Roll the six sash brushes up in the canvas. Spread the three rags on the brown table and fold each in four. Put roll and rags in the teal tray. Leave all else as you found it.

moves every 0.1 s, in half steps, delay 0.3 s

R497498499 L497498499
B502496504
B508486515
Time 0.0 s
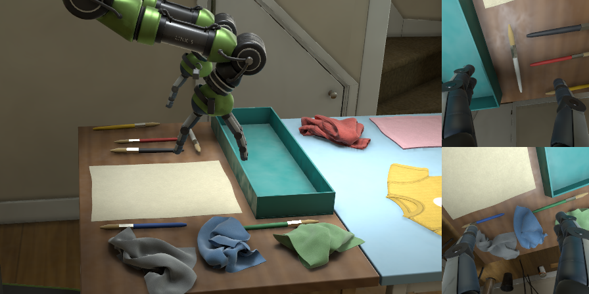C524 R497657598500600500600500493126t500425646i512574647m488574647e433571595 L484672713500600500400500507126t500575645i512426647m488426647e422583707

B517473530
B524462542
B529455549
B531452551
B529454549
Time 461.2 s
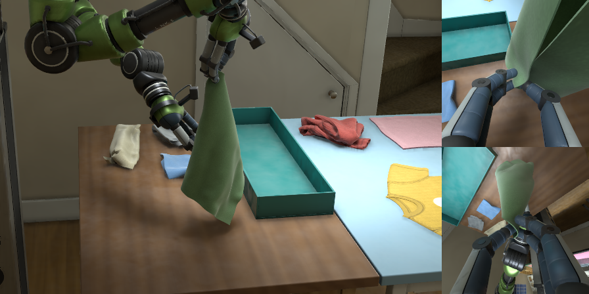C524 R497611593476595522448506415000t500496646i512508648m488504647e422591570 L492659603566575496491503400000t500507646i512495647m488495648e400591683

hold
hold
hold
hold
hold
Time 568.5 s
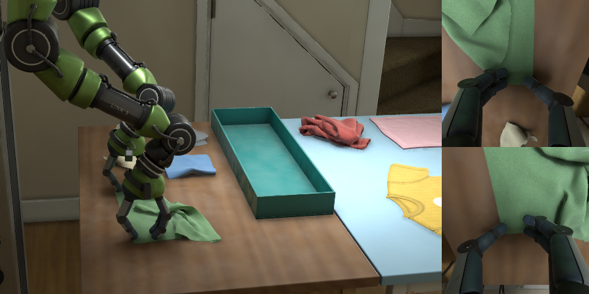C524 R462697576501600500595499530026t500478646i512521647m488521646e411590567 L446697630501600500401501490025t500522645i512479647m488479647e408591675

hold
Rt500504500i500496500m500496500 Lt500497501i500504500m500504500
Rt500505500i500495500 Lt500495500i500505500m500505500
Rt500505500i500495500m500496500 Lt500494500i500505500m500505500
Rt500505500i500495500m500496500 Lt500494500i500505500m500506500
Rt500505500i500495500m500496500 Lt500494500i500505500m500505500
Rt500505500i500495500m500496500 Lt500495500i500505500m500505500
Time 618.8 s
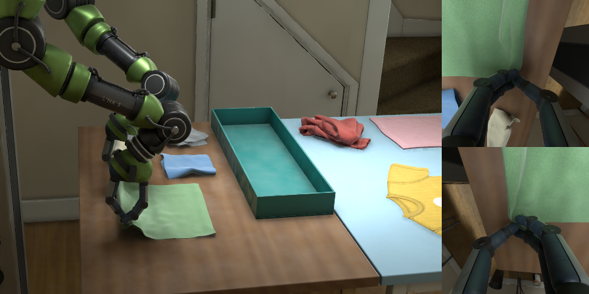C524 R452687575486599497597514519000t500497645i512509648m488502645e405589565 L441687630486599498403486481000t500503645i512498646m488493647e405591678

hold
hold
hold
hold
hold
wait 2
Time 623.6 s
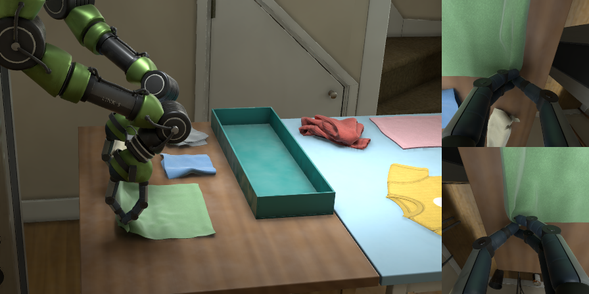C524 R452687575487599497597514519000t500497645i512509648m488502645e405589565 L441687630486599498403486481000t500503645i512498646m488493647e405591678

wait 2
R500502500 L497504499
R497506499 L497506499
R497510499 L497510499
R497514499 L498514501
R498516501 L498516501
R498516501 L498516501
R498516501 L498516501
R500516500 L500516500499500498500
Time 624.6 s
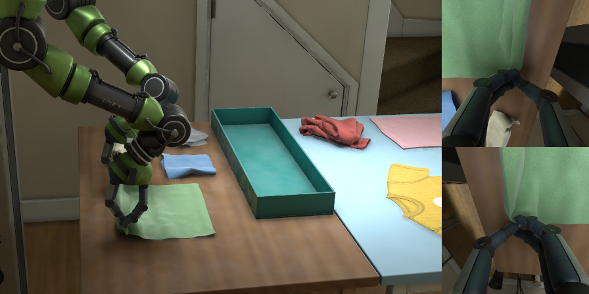C524 R452690575487599497597514519000t500497645i512509648m488502645e406589566 L441690630486599498403486481000t500503645i512498646m488493647e406591677

R503516501 L503516501
R503514501502500499500 L503516501
R505514502501500497500 L505514502499500498500
R508514502501500497500 L508512502501500497500
R511510503501500497500 L511510503501500497500
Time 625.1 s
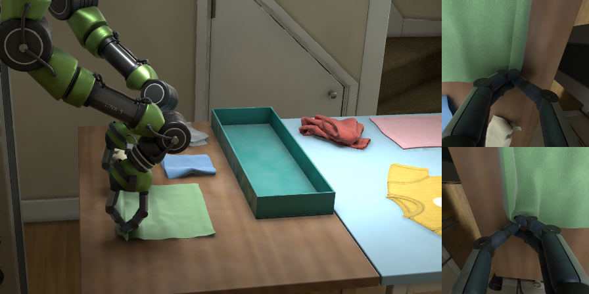C524 R452693575487599497597514519000t500497645i512509648m488502645e409590566 L441694630487599497403486481000t500503645i512498646m488493647e408591676

R511508503501500497500 L513508502501500497500
R511506503500500496500 L511506503500500496500
R508504502 L508504502
R504500500501500497500 L504502503501500497500
R500500500
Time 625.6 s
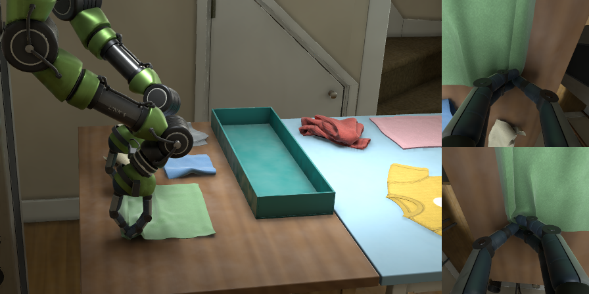C524 R455696576489599498598511519000t500497645i512509648m488502645e411590567 L444696631489599498403488481000t500503645i512498646m488493647e410591674

hold
R498500501
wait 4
L496500500
hold
hold
hold
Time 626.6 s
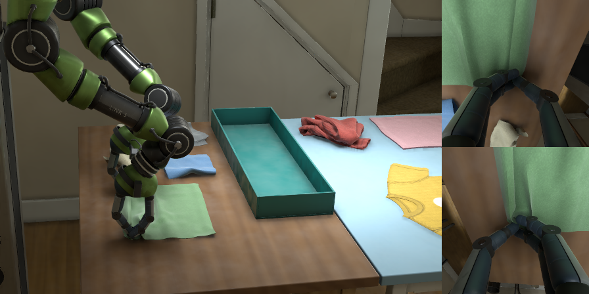C524 R455696576490599498598510519000t500497645i512509648m488502645e411590567 L444696631490599498402490481000t500503645i512498646m488493647e410591674

R496498500501500493500i500486494 L498500501502500492500t500487493
R495496498503500485500t500505496i500493495m500499498 L496498500503500485500t500495496i500502498m500505497
R493496499504500479500t500490500i500505498m500511501 L496496500504500479500t500510499i500489500m500493499
R493496499503500477500t500480500i500513498m500518501 L494496501503500477500t500519500i500483500m500485500
R494496501503500477500t500478502i500514500m500518502 L496496500503500477500t500521501i500481501m500484501
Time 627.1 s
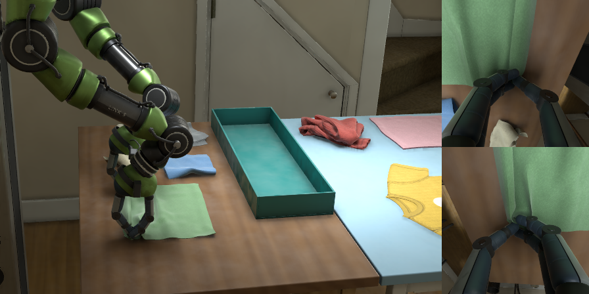C524 R455696576494600499598507519000t500497645i512509648m488503645e408590566 L444696631494600499402494481000t500503645i512497646m488493647e408591676

R496496500503500477500t500486501m500512501 L495496498503500477500t500513501m500489501
R495496498506500478500t500495500i500504500 L496496497503500477500m500496500
R495496498504500479500 L496496500504500479500t500501500
R497496499503500485500
L498498501501500493500
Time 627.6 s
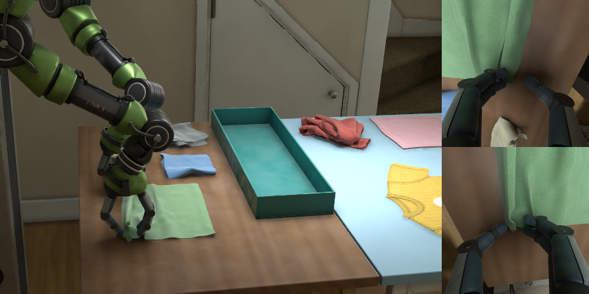C524 R455695576511599502598489519030t500476646i512523647m488522647e398587564 L444695631511599502402511481030t500524645i512478647m488477647e401591681

hold
hold
hold
hold
R495492503503500489500 L496492497503500489500
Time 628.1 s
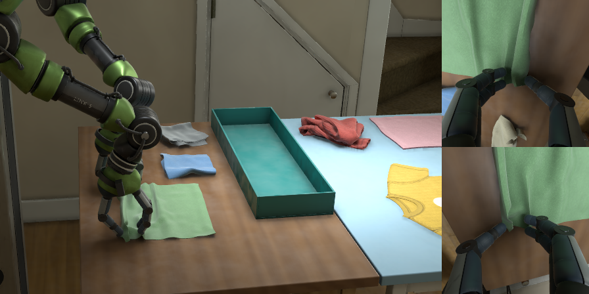C524 R454695576517598503597482519030t500476645i512523646m488523647e394586563 L444695631517598503403518481030t500524645i512477647m488477647e399591684

R491484505505500476500 L493486495505500476500
R493480508506500469500 L494486494506500469500
R498484508506500467500 L500492496505500468500
R504496507505500472500 L503500498505500472500
R506510506504500479500 L506508499504500479500
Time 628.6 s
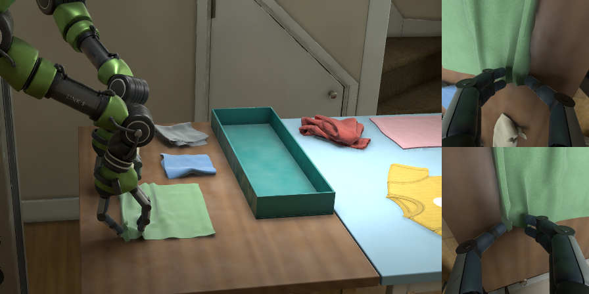C524 R454693577528596505594472518030t500476645i512523646m488523647e388583560 L443693630528596506406528482030t500524645i512477647m488477647e397591687

R507516505 L507512501
R505518502502500495500 L507512501500500496500
R504512503 L504508503
R500508500 L501506502
R498506501
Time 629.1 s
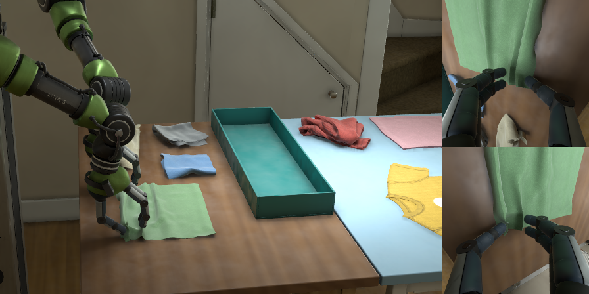C524 R456694578541591508589458517030t500476645i512523646m488523647e385581557 L445695630541591508411542483030t500524645i512477647m488477647e397590689

L500504500
Rt500497501
Lt500502501
Rt500495502 Lt500503501
L500502500
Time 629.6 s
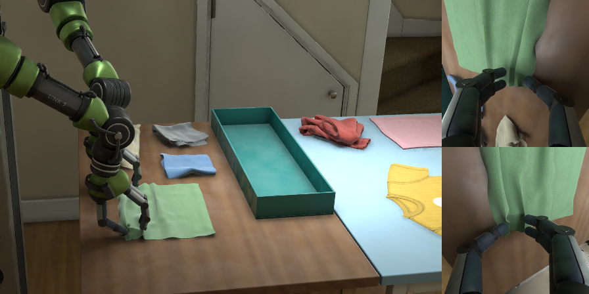C524 R455695578541591508589458517027t500479644i512523646m488523647e385581557 L445695630541591508411542482028t500522645i512477647m488477647e398590689

R497502499t500494502 L496502500t500504502
R492504498501500502500 L491502500501500502500
R482504496499500503500t500494502 L483502498499500503500
R475504496500500504500t500493502 L477504497500500504500t500505501
R471504493498500505500 L473504497500500504500t500506501
R471504493t500492502 L473504497500500504500
R471504493498500505500t500491502 L471502498498500505500t500507502
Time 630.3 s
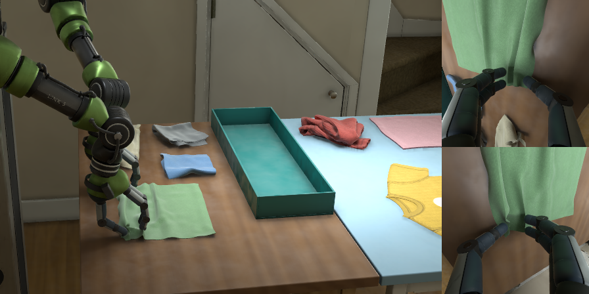C524 R454695578541591508589459517027t500479645i512523646m488523647e384581557 L443695630540591508411541482027t500522645i512477647m488477647e398590690

R469504494 L473504497498500505500t500508502
R469504494498500505500t500490502 L473504497498500505500
R468504493498500505500 L473504497
R470506492498500505500 L471504498500500504500t500508502
R471506493498500505500t500490503 L473504497500500504500
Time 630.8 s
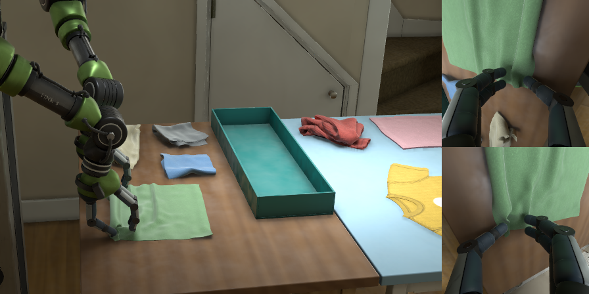C524 R448695576538592507591462518028t500478645i512523646m488523647e382579555 L437695629537593507409538482028t500522645i512477647m488477647e398590691

R475506493500500504500 L477504499500500504500t500509502
R479506496500500504500 L481504499500500504500
R486506496t500489502 Lt500509501
hold
Rt500488502
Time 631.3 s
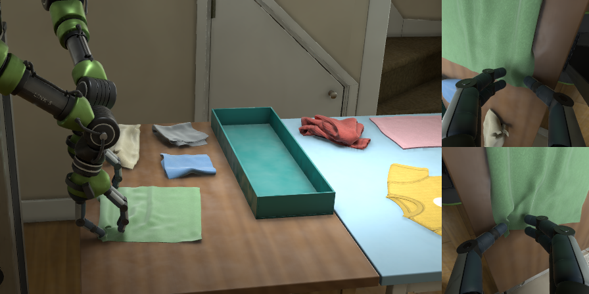C524 R443695575535594507592465518028t500478645i512523646m488523647e380578554 L432695628535594507408535482029t500523646i512477647m488477647e398590692

hold
hold
R496506497499502510500 L499498503499500503500
R499508498497506520500t500488502 L501492502498500508500t500507502
R502510499496508525500 L506482503496500514500
R503510498497508527500 L511476503496502518500t500502501
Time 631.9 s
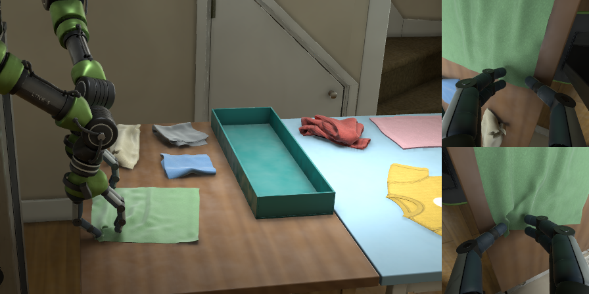C524 R442695575533594507592466518029t500477645i512523646m488523647e380578554 L431695628533594507408534482031t500525645i512477647m488477647e398590693

R503512498497508527500 L515472503497502520500t500496499
R503512498497508527500 L519476501498504522500t500494499
R501512497495508528500t500491502 L522480502499504519500t500494499
R501512497497508527500t500492502 L519486501499506514500
R499510498496506518500
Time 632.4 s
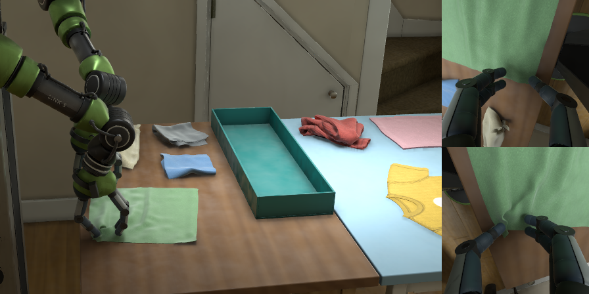C524 R443696575515599503598484513032t500474646i512523646m488523647e388583562 L433691628522597504404522482035t500529646i512477647m488477647e396590691

Rt500494502 L504498500499502503500
R495506498499500503500t500495501
R495506498
Rt500496501
Rt500497501
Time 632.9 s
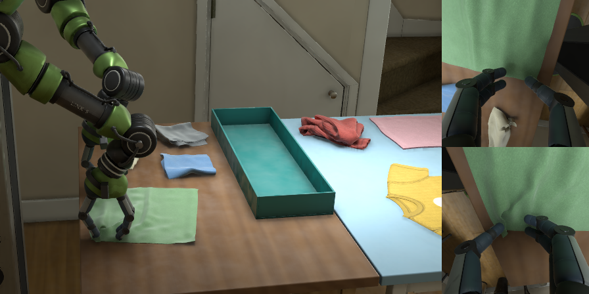C524 R443697575501600500600499509033t500472646i512523646m488523647e395586564 L436689628514599502402514485030t500524646i512477647m488477647e396590688

Rt500498501
Rt500498501
Rt500499501
hold
Rt500499501
R497506499t500499500 L502500499
Rt500499500
Rt500500501
Rt500491500i500509500m500509499
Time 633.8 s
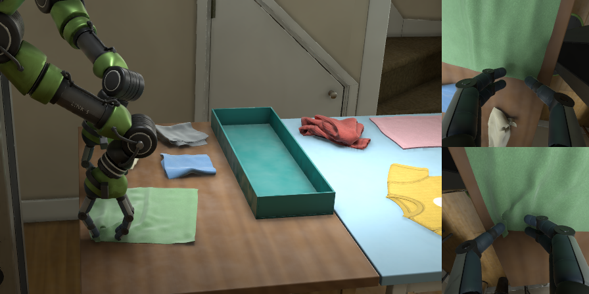C524 R443697575500600500600500509032t500474646i512523646m488523647e395586564 L436689628514599502402514484030t500524646i512477647m488477647e396590688

Rt500480500i500517501m500517500
Rt500473499i500520500m500519500
Rt500474498i500514500m500514500
Rt500481498
hold
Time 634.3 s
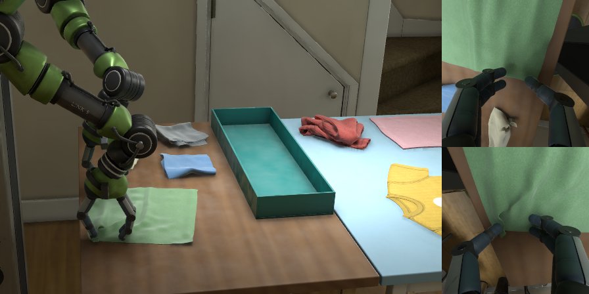C524 R443697575500600500600500509052t500465645i512534647m488534647e395586564 L436689628514599502402514484030t500524646i512477647m488477647e397591688

Rt500497500i500499500m500499500
Rt500511502i500495500m500495500
Rt500521501i500489499m500489499
Rt500528499i500484498m500484498
Ri500487498m500486498
